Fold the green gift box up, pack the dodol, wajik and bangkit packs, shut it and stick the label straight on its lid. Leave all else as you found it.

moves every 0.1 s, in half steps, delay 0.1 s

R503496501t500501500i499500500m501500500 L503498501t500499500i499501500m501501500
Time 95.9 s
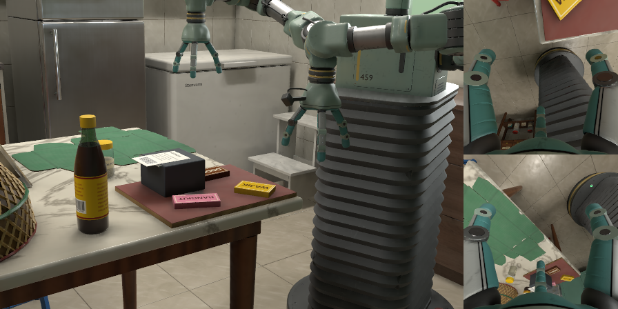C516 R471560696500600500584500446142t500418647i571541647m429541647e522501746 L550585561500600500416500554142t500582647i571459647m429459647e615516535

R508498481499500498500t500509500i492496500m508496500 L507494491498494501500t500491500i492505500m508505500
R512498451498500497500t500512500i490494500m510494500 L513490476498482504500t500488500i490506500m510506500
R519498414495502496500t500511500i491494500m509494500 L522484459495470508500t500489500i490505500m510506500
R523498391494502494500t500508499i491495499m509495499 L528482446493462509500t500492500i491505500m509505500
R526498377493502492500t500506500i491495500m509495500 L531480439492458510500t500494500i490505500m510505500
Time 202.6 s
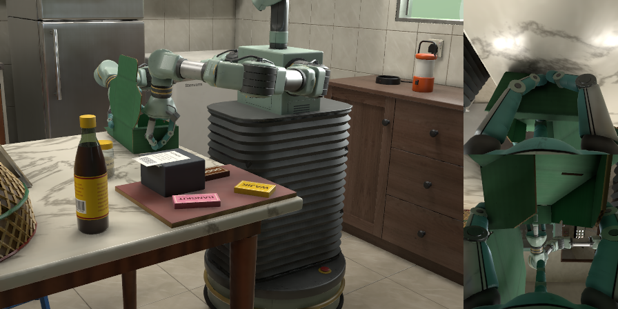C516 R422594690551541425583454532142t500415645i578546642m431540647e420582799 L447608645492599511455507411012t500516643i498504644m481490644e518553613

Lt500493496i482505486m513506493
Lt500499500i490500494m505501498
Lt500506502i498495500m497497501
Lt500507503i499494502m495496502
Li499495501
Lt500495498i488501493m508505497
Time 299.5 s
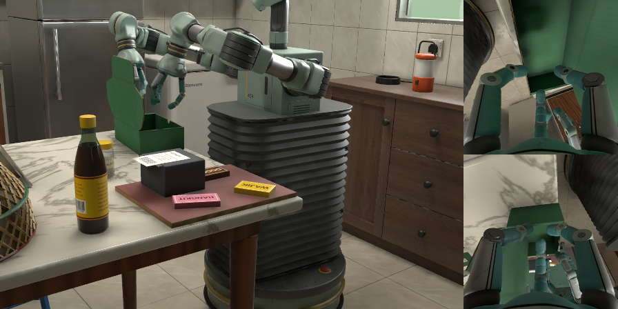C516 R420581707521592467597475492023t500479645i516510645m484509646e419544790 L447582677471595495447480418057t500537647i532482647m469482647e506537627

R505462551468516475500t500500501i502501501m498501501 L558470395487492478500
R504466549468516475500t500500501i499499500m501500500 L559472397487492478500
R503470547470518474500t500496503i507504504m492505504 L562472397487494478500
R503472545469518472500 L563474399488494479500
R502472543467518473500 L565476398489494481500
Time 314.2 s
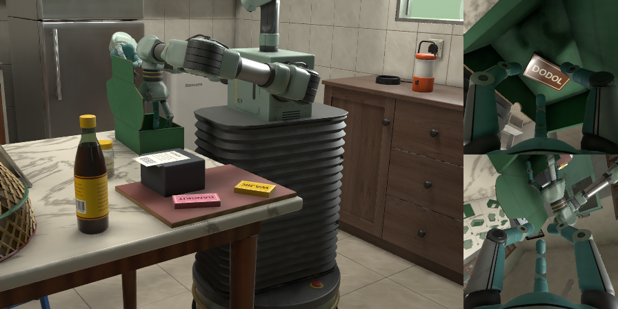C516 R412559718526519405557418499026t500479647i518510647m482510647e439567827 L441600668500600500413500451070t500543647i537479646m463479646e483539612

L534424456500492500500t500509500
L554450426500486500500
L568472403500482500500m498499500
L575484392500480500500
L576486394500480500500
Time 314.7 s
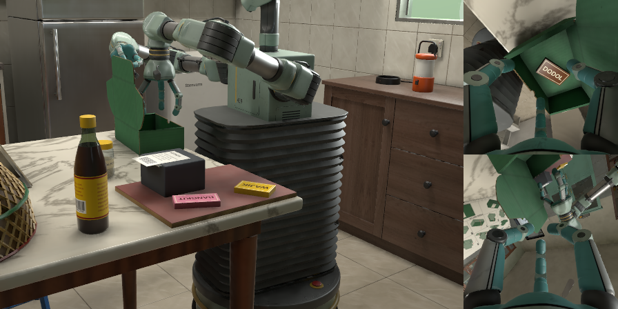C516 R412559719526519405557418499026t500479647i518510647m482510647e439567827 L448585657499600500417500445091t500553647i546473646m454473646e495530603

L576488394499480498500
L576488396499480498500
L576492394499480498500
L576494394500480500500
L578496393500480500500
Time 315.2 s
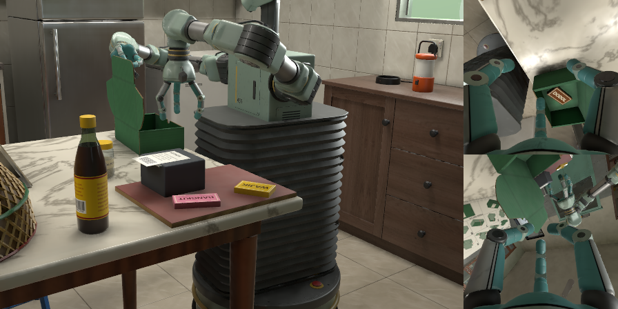C516 R412559719526519405557418499026t500479647i518510647m482510647e439567827 L465582633500600500426500432091t500554647i547473646m454473646e518531587

L576498394500480500500
L577500395499482498500
L577502395499482498500
L577502395499482498500
L576500394500480500500
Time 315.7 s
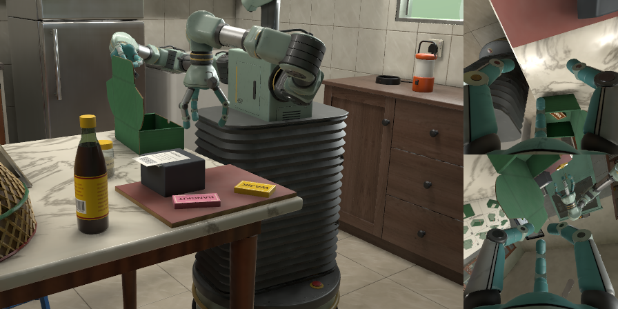C516 R412559718526519405557418499026t500479647i518510647m482510647e439567827 L482582609500600500437500422091t500554647i547473646m454473646e544535578

L576500394500480500500
L577500395500480500500
L577500395497482499500
L576500396497482499500
L575500395499482498500
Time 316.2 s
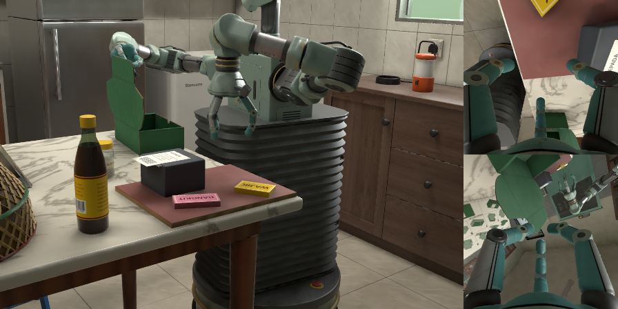C516 R412559718526519405557418499026t500479647i518510647m482510647e439567827 L499583585499600501450500413091t500554647i547473646m454473646e567543577

L574510397499482498500
L571524401499482498500
L557546424497486499500
L533564457
L512562486
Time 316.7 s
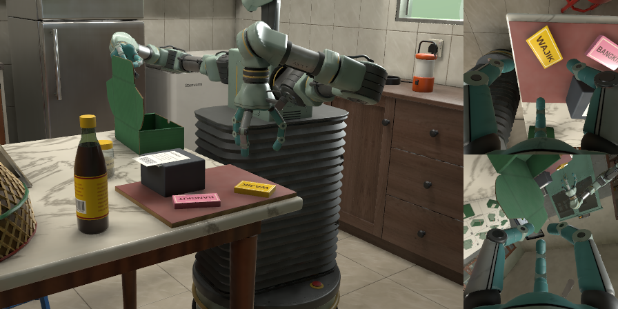C516 R412559718526519405557418499026t500479647i518510647m482510647e439567827 L515587563500600501462501407091t500554647i547473646m454473646e580551578

L502538499
hold
L501498502
hold
hold
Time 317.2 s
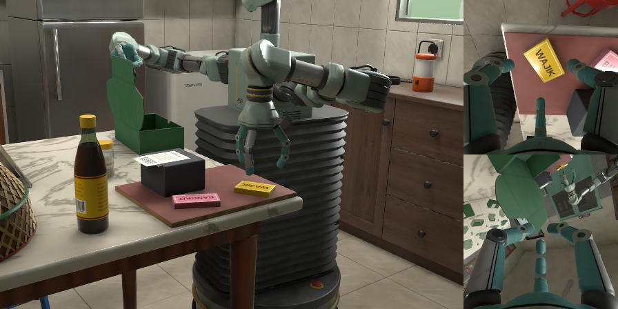C516 R412559718526519405557418499026t500479647i518510647m482510647e439567827 L516596561500600500463500407091t500554647i547473646m454473646e582555578

L501518502
L501536502
L501550502
L500546500
L501542502
L501536502
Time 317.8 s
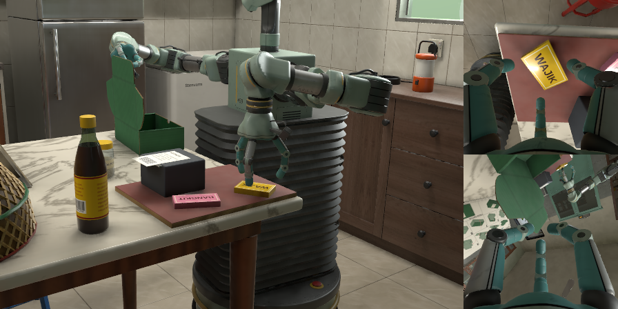C516 R412559718526519405557418499026t500479647i518510647m482510647e439567827 L516603561500600500463500407091t500554647i547473646m454473646e583557578

L503524501
hold
hold
Lt500496500i496503500m504502500
Lt500488500i489506500m510506500
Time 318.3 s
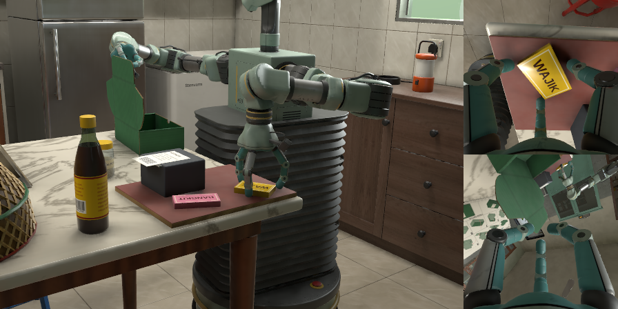C516 R412559718526519405557418499026t500479647i518510647m482510647e439567827 L516609560500600500463500407091t500554647i547473646m454473646e583559578

Lt500488500m510506500
Lt500488500i489506500m510506500
Lt500499500i499501500m501501500
Lt500496499i496504499m504504499
Lt500492498i493507498m508507498
Lt500491498i492507498m509507498
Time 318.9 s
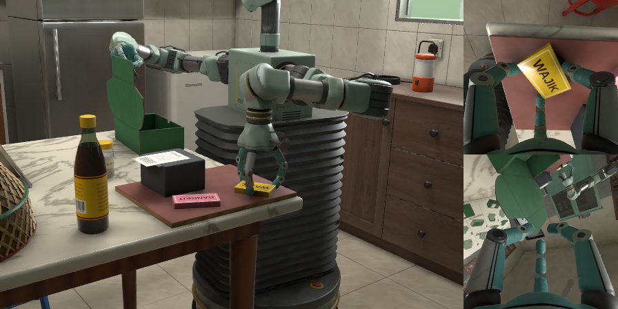C516 R412559718526519405557418499026t500479647i518510647m482510647e439567827 L516608560500600500463500407072t500545647i537477646m463477647e583559578

Lt500488498i491508498m510508498
L500498500m508507499
Li493508499m506508499
Li494508499
hold
L502498499t500489498m504509498
hold
Li495509498
L500494500
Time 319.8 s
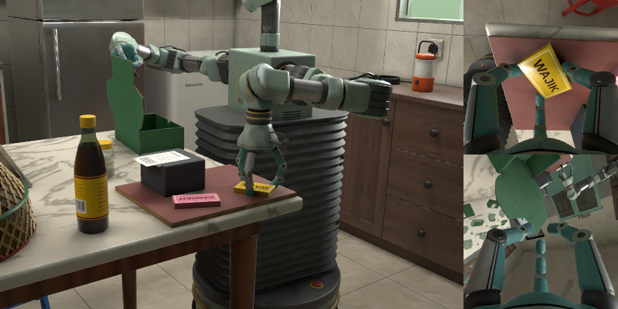C516 R412559718526519405557418499026t500479647i518510647m482510647e439567827 L516609560500600500463500407067t500545647i534479646m466479646e583559578

L500474500e493484500
L500446500i497509498m504509498
L501416502
L501398502
L501394502i492505498m508505498
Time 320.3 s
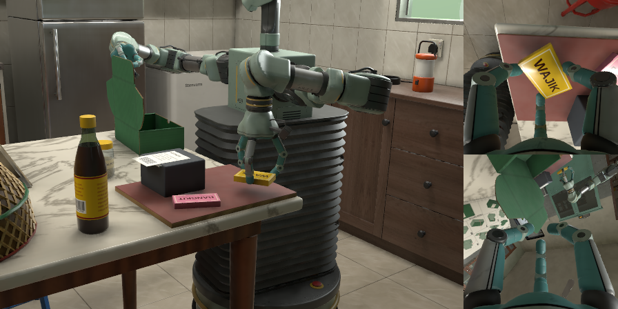C516 R412559718526519405557418499026t500479647i518510647m482510647e439567827 L516599560500600500463500407067t500546647i534480646m466480646e582556578

L501404502
L501436502
hold
Li494508499m505508499
L503498501
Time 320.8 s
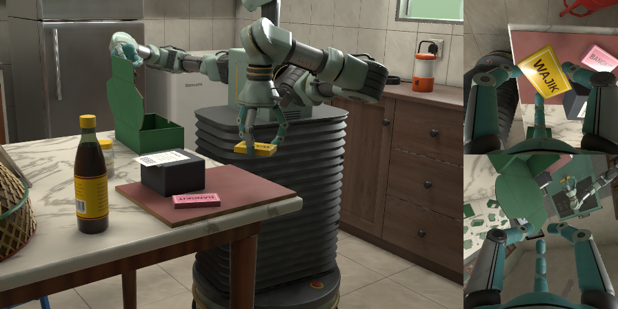C516 R412559718526519405557418499026t500479647i518510647m482510647e439567827 L515584560500600500463500407065t500545646i532479645m469479646e579549578

hold
L499496505
L483496526500504500500
L465496554500508500500i496509498m505508498
L448496580500514500500
L436494596500516500500e453468496
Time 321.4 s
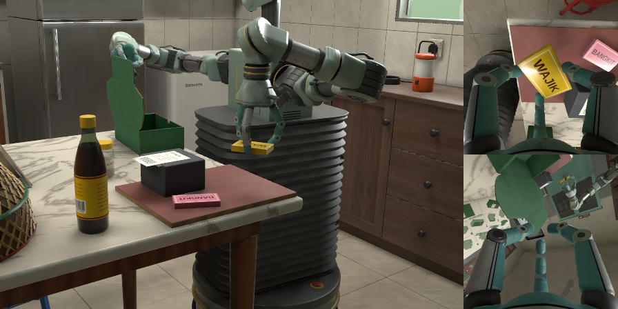C516 R412559718526519405557418499026t500479647i518510647m482510647e439567827 L513584564500600500461500408065t500545647i532479646m468479646e578548578

L431494602500518500500
L430494605501518502500
L430494605501518502500m503508498
L430494605501518502500
L429494603501520502500
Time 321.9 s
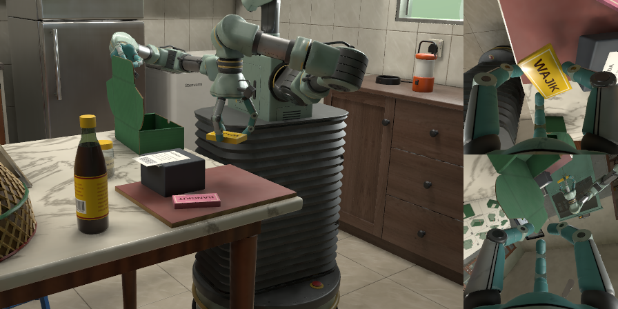C516 R412559718526519405557418499026t500479647i518510647m482510647e439567827 L497583586500600499449500414065t500545647i532480646m469479646e565541577

L429494603501520502500
L430494605503518501500
L430494605502518499500
L432494604500518500500
L431494602501518502500
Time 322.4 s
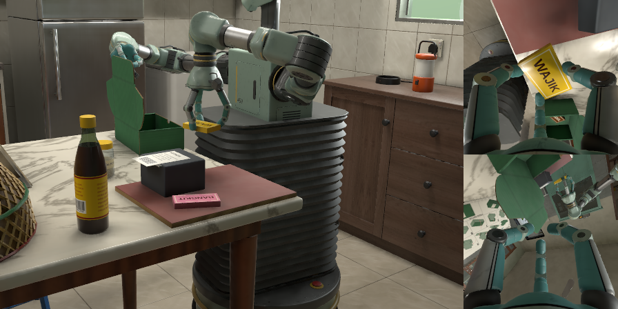C516 R412559718526519405557418499026t500479647i518510647m482510647e439567827 L481582610501600500437500422065t500545647i532480646m468480645e543535578

L431496602501518502500i497508498m503508499
L431498602501518502500e390482545
L432502604501518502500e391484551
L434502605501518502500
L434504605501518502500
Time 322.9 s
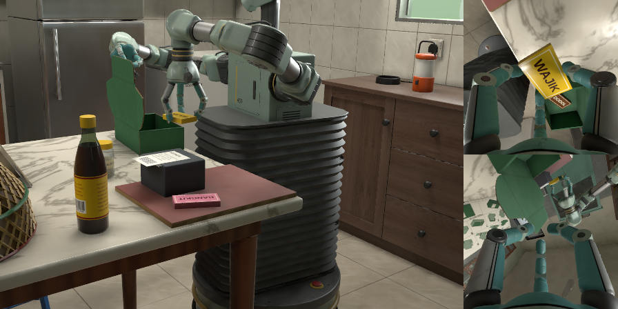C516 R412559718526519405557418499026t500479647i518510647m482510647e439567827 L465582633500600499427500432065t500545647i532480645m468480646e518530587

L433506603501518502500
L433508603500518500500i498509499m502508499
L433510603500518500500
L436510604501518502500
L440514599501518502500
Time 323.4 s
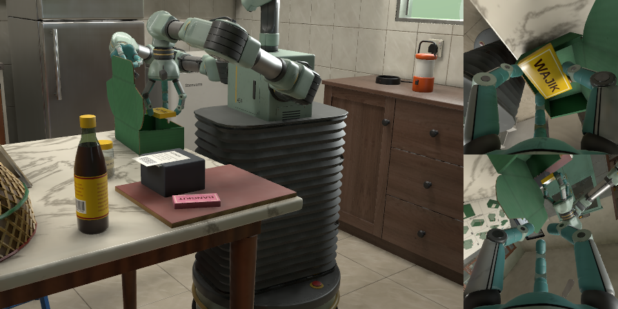C516 R412559718526519405557418499026t500479647i518510647m482510647e439567827 L449584657501600499418500443065t500545647i532480646m468480646e495529604

L455534576501514502500i493505498m506505498
L469556549
L487574522501504502500
L497578507
L503566501i495507499m505507499
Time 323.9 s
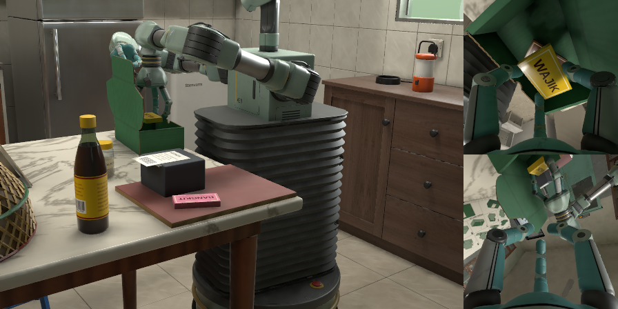C516 R412559719526519405557418499026t500479647i518510647m482510647e439567827 L439594673500600499413500451064t500545647i531479645m469479645e481534616

L503548498
L502532499
L503526498
L503516501
Li496508498
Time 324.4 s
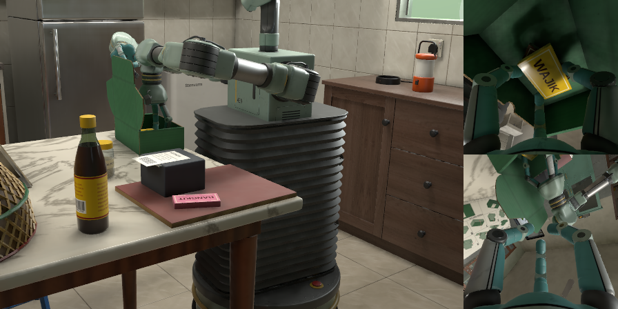C516 R412559719526519405557418499026t500479647i518510647m482510647e439567827 L439606673500600500412500452064t500545647i531479646m469479646e479542615

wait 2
Lt500491499i497506499m503506499
Lt500497500i499502500m501502500
Lt500501500i501500500m499500500
Lt500502500i502499500m498499500
Lt500503500i503498500m497498500
Lt500503500i504498500m496498500
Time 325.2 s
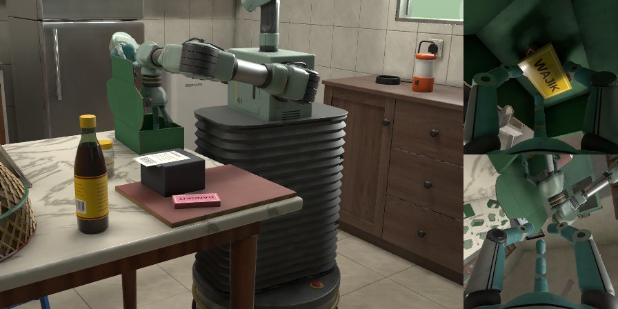C516 R412559719526519405557418499026t500479647i518510647m482510647e439567827 L439607673500600500412500452067t500547647i532478646m468478646e479543615

Lt500504500i508497501m492497501
Lt500501500i507498501
Lt500498500m494499501
Li503500500m497500500
hold
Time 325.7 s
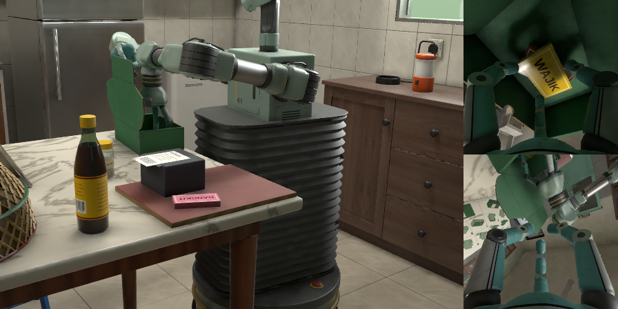C516 R412559718526519405557418499026t500479647i518510647m482510647e439567827 L439607673500600500413500452080t500549647i540476647m460475647e479543615

hold
L503492498m499500500
L503468498
L502440499
L502414499
L505406497t500499500i499501500m501501500
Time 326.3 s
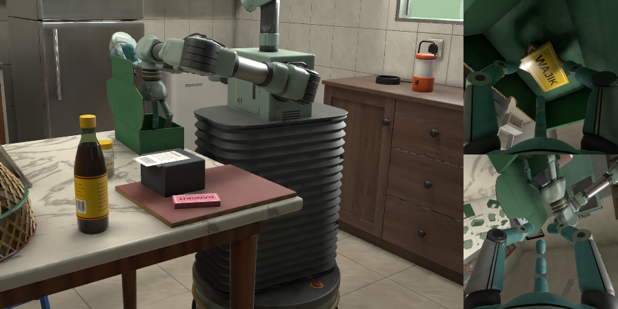C516 R412559718526519405557418499026t500479647i518510647m482510647e439567827 L439600673500600500413500452081t500548647i542476647m458476647e480540615

L520414474500504500500
L536432448502510499500
L554456419503516501500
L565474403503520501500
L570484395501522502500
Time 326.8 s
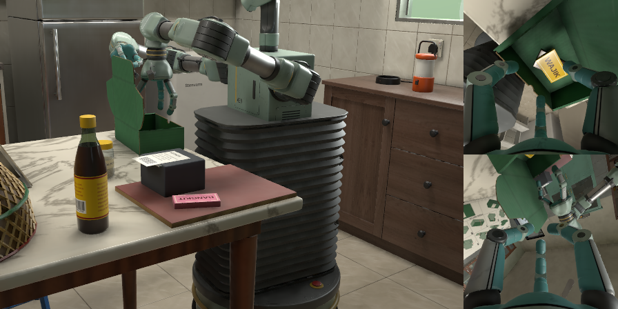C516 R412559719526519405557418499026t500479647i518510647m482510647e439567827 L445585663500600501410500457079t500548647i541476647m459476647e489529610

L572486394501522502500
L570486395501522502500
L566488393503522501500
L559490388502522499500
L552492385503522501500
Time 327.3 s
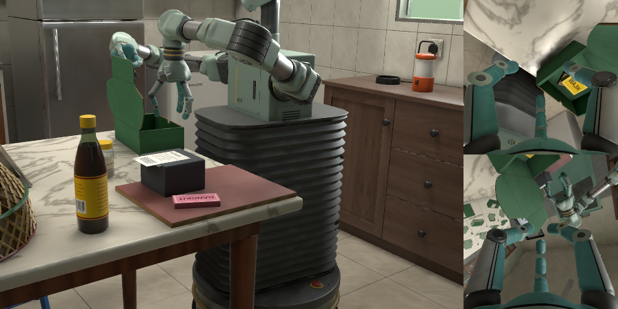C516 R412559719526519405557418499026t500479647i518510647m482510647e439567827 L460582639498600503404499474079t500548647i541476647m459476647e511529591

L543496381501522502500
L536498378501522502500
L529500378500520500500
L524500376500520500500
L524500376501520502500
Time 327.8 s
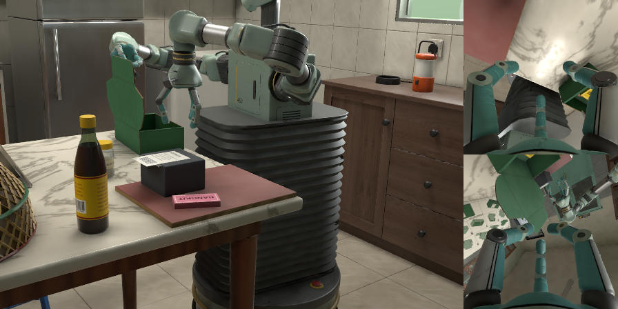C516 R412559718526519405557418499026t500479647i518510647m482510647e439567827 L469582612498600505401499490079t500548647i541476647m459476647e532532581

L523500374501522502500
L524498376501522502500
L524500376499522503500
L524500376499520503500
L524500376501520502500
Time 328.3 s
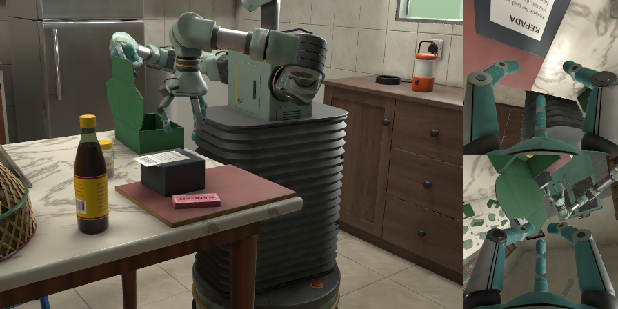C516 R412559718526519405557418499026t500479647i518510647m482510647e439567827 L473583584498600506400497506079t500548647i541476647m459476647e544535578

L522500377500520500500
L522500377500522500500
L522500377499522503500
L523502379499522503500
L522516384501520502500
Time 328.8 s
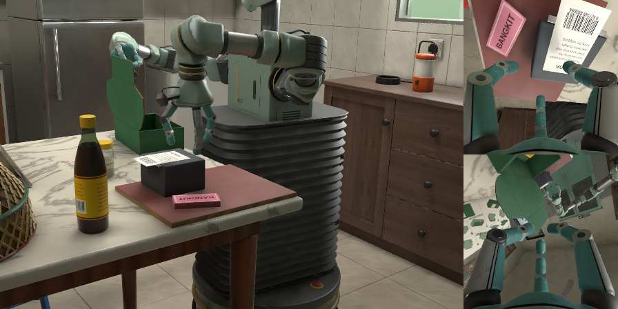C516 R412559718526519405557418499026t500479647i518510647m482510647e439567827 L478583556498600508402496522079t500548647i541476647m459476647e544535578

L520534397500518500500
L514556431498512501500
L508566467
L505550492498502501500
hold
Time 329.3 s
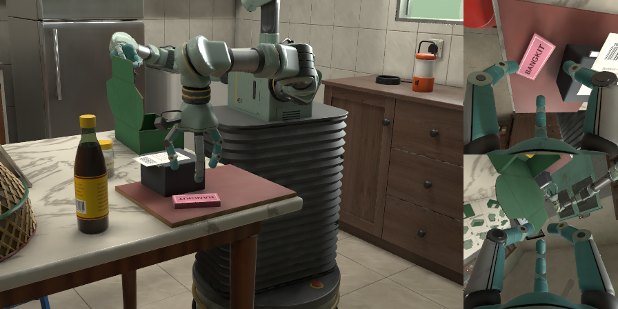C516 R412559718526519405557418499026t500479647i518510647m482510647e439567827 L481594539499600509405496532079t500548647i541476647m459476647e537540578

hold
hold
L501498502
L501498502
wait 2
L499498503
hold
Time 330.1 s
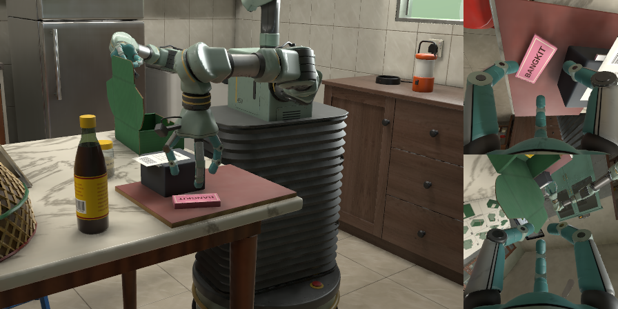C516 R412559718526519405557418499026t500479647i518510647m482510647e439567827 L481595539498600509405496532079t500548647i541476647m459476647e538542577

hold
hold
L500500500500490500500
L496506498497480499500t500496499i495503499m505503499
L494510494496470498500t500498500i498501500m502501500
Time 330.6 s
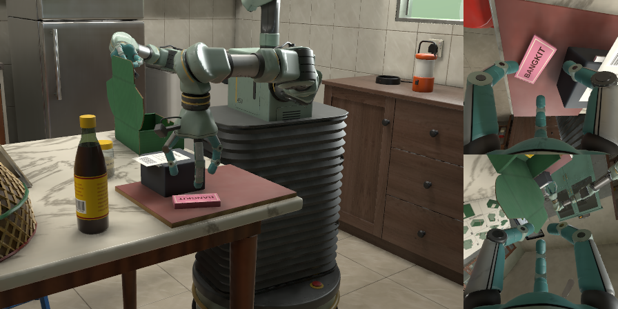C516 R412559718526519405557418499026t500479647i518510647m482510647e439567827 L480596539498600508404496529079t500547647i541477647m459476647e537542577

L491514493493466497500t500496500i495503500m505503500
L490514492493464497500t500500501i501499500m499500500
L489516493493462497500i501499500
L489516493493462497500t500501500m498499500
L490518492493462497500
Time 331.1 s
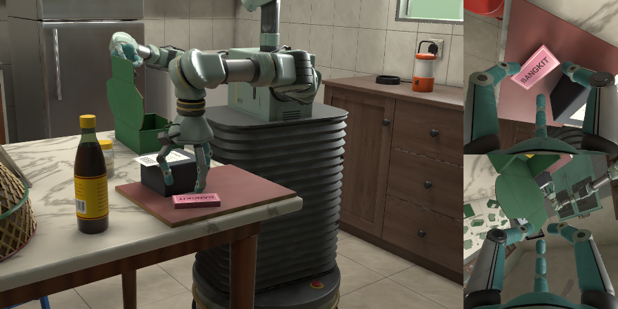C516 R412559718526519405557418499026t500479647i518510647m482510647e439567827 L478599537499600504400499502073t500545647i538478646m462478647e535544577

L491522493495466499500
L494526494497472499500
L496534498497482499500
L500538500
L501528502
